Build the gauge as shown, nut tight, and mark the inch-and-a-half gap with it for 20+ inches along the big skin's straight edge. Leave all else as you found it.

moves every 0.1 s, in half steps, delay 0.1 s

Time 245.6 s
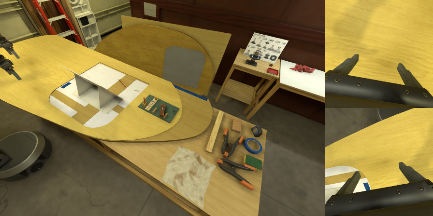C550 R228674462500600500413500550110e253584411 L166682545500600500413500550110e109652498

hold
R500504500 L500504500
R500514500e500514500 L500514500e500514500
R500530500e500530500 L498530499e500530500
R500544500e500544500 L498544499e498544499
R500554500e499550502 L500554500e498546499
R500552500e500548500 L500552500e498546499
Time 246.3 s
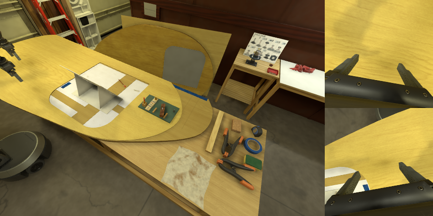C550 R228680462500600500413500550110e253589411 L166688545500600500413500550110e109657498

R498546499e500544500 L500546500e500544500
R498540499e500542500 L500540500e502542501
R498540499e500542500 L500540500e502542501
R500542500e500544500 L500542500e500544500
R500544500e500544500 L500544500e500544500
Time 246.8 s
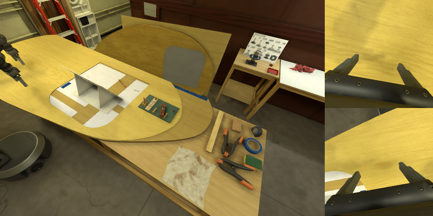C550 R228692462500600500413500550110e253601411 L166700545500600500413500550110e109668498

R500542500e501544498 L500542500e500544500
R500542500e501544498 L500542500e500544500
R500544500e500544500 L500544500e500544500
R500540500e500542500 L498540499e500544500
R500530500e499534498 L498530499e502540501
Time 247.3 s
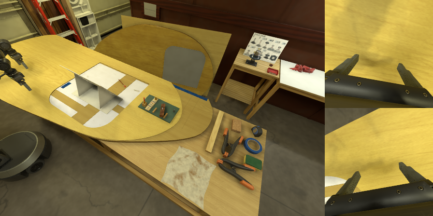C550 R228703462500600500413500550110e253612411 L166711545500600500413500550110e109679498

Re501518498 L500514500e501524502
Le502508501
hold
hold
hold
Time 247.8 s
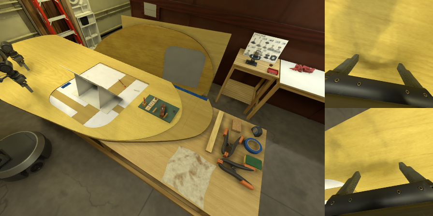C550 R228706462500600500413500550110e253616411 L166714545500600500413500550110e109684498

R500502500
R497498503500492500500
R491486508502474499500e493474508
R485470516503448497500e487454517
R480452525504418493500
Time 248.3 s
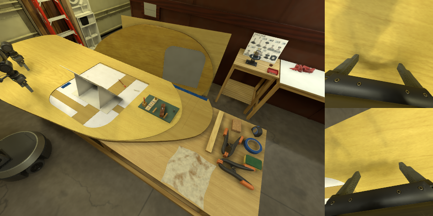C550 R228706462500600500410500544110e253615412 L166715545500600500413500550110e109684498

R471440533505396491500
R471434535505386491500
R471434535503382488500e477448520
R471432535502380486500e472444523
R470432537501380484500e464430523
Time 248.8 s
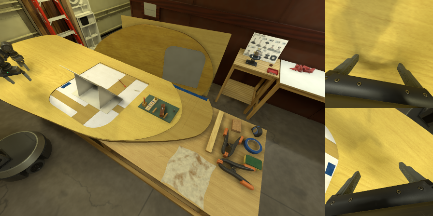C550 R222691470505600507408507461110e248602417 L166715545500600500413500550110e109684498

R470434537501384484500e459424519
R470434537499382481500
R470434537497384480500
R470432537496382478500
R471434535497384476500e461448512
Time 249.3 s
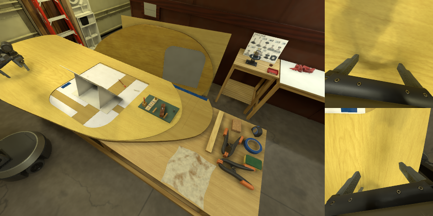C550 R215675480510599514488515402110e239586422 L166715545500600500413500550110e109684498

R471436535495388476500e460448509
R474440532495398476500e460452509
R478452527495416480500e469464507
R486466519496442484500
R493482510498466491500
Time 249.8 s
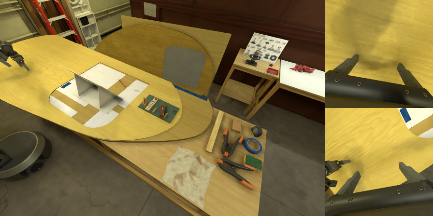C550 R208659488514597520571504430110e230574425 L166714545500600500413500550110e109684498

R499492504499486496500
R500498500500496500500
hold
hold
hold
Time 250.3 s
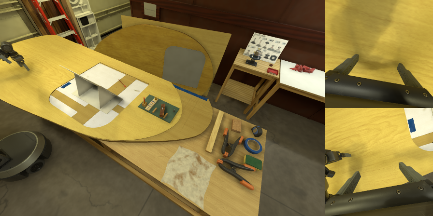C550 R208657489515597521582500442110e228572425 L166715545500600500413500550110e109684498

L501496502502500501500
L507482506506502500500
L513462512513506498500
L522440519522510496500
R498500499 L531422524531512494500
L538402528538514492500
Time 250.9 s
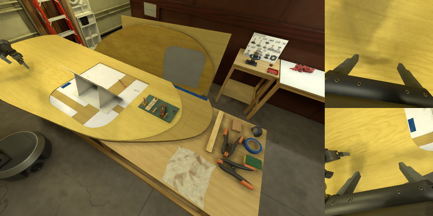C550 R208657490515597521581500442110e228573425 L169708547501600508415497553110e110682500

L542390529545514490500
R500500500 L543380531554516487500
L545384532559518484500
L546394534564522479500
L549410531566526475500
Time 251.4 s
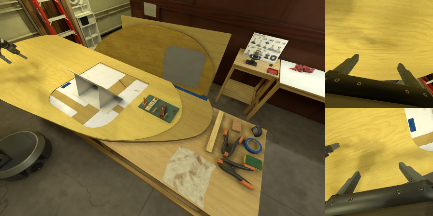C550 R207657489515597521581500442110e228573425 L179681554515587546421482559110e109675507

L549428517563532470500
L552448492557542471500
L553470461551554475500e422498554
L547494431545564482500e414488558
L534520404538572490500e407478560
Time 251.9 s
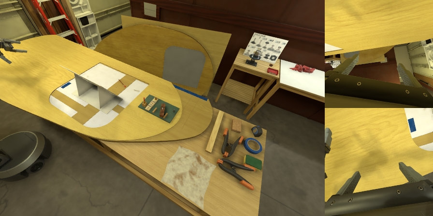C550 R207657490515597521581500442110e228573425 L193664553556544571438465570110e091672523

L517544384533578501500e408470557
L498560370529580515500e422452552
L487566361533582529500e446424551
L479556373542574541500e478394548
L471546408551562548500e509374534
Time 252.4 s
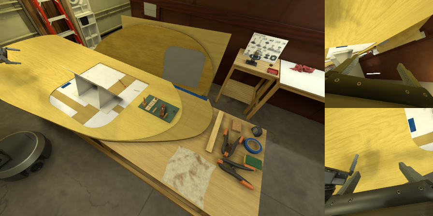C550 R207657490515597521581500442110e228573425 L195674526587534536489442581110e076663534

L458540444556552552500e517364526
L440544478557544556500e520358516
L420542510557534556500e517362507
L405536541556526558500e512360495
L391524566555520560500e510364488
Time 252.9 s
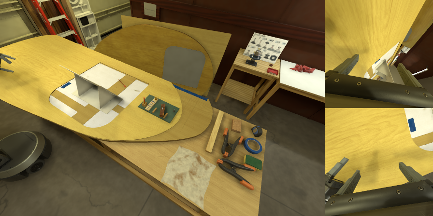C550 R208657489515597521581500442110e228573425 L182686513579558521548421539110e079631540

L380508588553514559500e501368482
L372490602552506559500e497374476
L366472611550500556500e494380469
L363452612547496553500e492386462
L362436610544490550500e489394459
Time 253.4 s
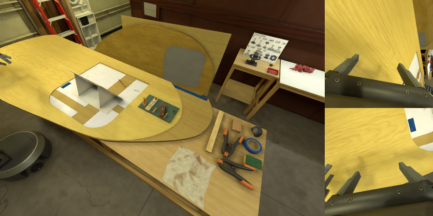C550 R207657490515597521581500442110e228573425 L152687535549574545583445500110e078600536

L366424601541486545500e490406457
L371414592538484540500e490414457
L379412577535484537500e490424457
L392414564530484532500e489434459
L404418551527484529500e492446462
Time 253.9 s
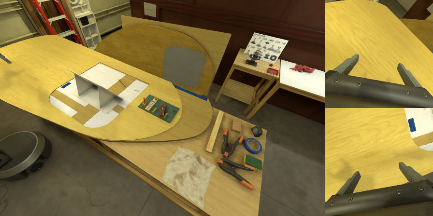C550 R207657490515597521581500442110e228573425 L120669560516566573598480496110e073577527

L418424538522484523500e493454467
L431434528520486518500e496464472
L448448520514490515500e496472478
L463464514509492511500e499480483
L479478508507496506500
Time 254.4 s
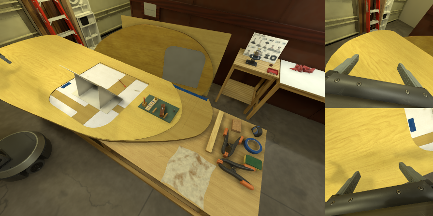C550 R207657489515597521581500442110e228573425 L100652570496553585600498506110e070567519

hold
hold
hold
hold
B500500495
B500500487
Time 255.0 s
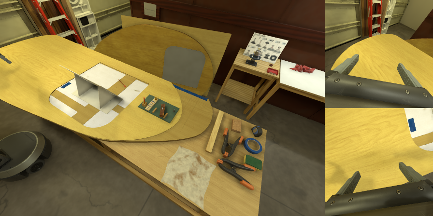C550 R207657490515597521581500442110e228573425 L097649571493550586600500508110e070565518

B500500477
R503500497 B500500468
L505498497 B500500460
R503500497 B500500452
B500500444
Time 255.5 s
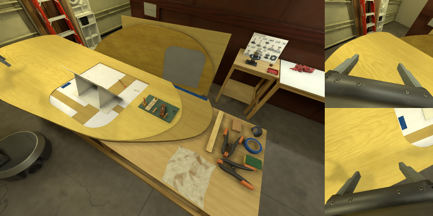C550 R215657479517597520576500435110e230573413 L113650571501550587600500499110e080565520

R501500498 B500500436
L502498499 B500500431
B500500426
B500500423
B500500419
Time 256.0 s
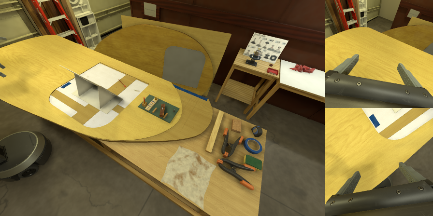C550 R230657449521597515558500419110e229573381 L152649562521550584597500475110e109565521

R499498498 B500500418
B500500416
B500500417
B500500419
B500500420
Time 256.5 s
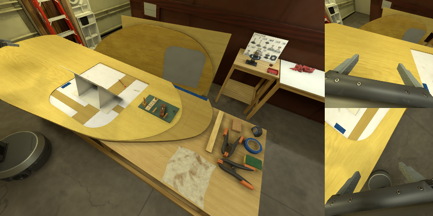C550 R238657403525597508528500404110e212573335 L202649535548550572583500445110e151565509

B500500424
B500500429
R499500502 B500500433
B500500440
B500500447
